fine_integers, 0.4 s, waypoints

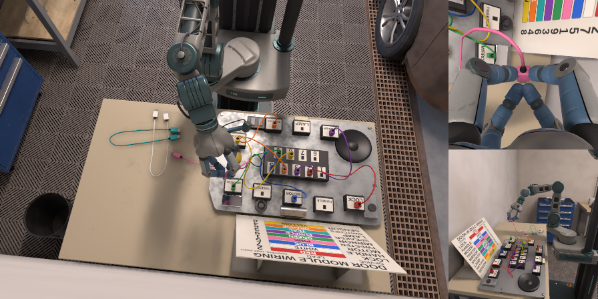R 558 -15 237, 43 32 -84, 79 -59 18, 12, tips 0 -22 155, 22 0 156, 0 9 150, -10 0 150. Base. Camera 830 6 1074, -38 -3 -93, -11 99 1
55791,-1500,23677,-25985,-13753,-8464,1225,0,-2199,15538,2210,0,15589,0,926,15018,-962,0,15014,0,0,0

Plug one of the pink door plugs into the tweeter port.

56044,4567,15483,-24037,-10706,-4677,0,-100,-660,14701,-326,-300,14144,0,-181,14278,159,0,14272,3,3,-2
